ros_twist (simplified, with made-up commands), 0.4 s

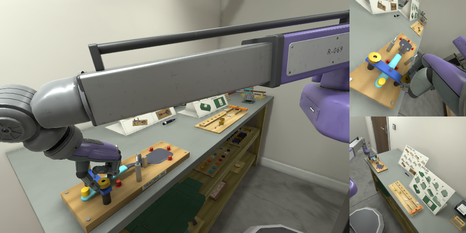R 583 450 86, 0 -1 -100, -23 -97 1, 3, tips 15 30 122, 15 64 123, 7 33 70, -8 29 65, -17 31 57. Base. Camera 283 664 358, 43 -84 -32, -89 -46 -1

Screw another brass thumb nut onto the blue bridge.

twist: {linear: {x: 0.001, y: 0.001, z: 0.002}, angular: {x: 0.01, y: 0.00, z: -0.01}}
gripper: {position: 0.004}
thumb: {thumb_x: -0.018, thumb_y: -0.093, thumb_z: 0.048}
index: {index_x: -0.020, index_y: 0.097, index_z: 0.042}
middle: {middle_x: 0.000, middle_y: 0.000, middle_z: 0.000}
ring: {ring_x: 0.000, ring_y: 0.000, ring_z: 0.000}
little: {little_x: 0.000, little_y: 0.000, little_z: 0.000}
cmd_vel: {linear: {x: 0.000, y: 0.000}, angular: {z: 0.000}}
